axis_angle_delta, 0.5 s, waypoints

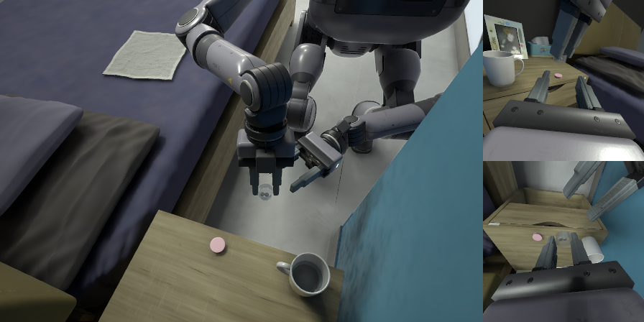R 572 -205 133, 28 4 -96, -17 99 -1, 29. L 517 -169 89, 75 -66 4, -66 -75 -1, 50. Camera 806 -164 600, -51 -18 -84, -21 97 -8

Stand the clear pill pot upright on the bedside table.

right position: 8.7 -2.4 -6.4; rotation: -0.43 -0.90 -0.05 0.5; gripper: 1.7
left position: -5.0 4.4 -0.3; rotation: -0.59 -0.81 -0.01 0.3
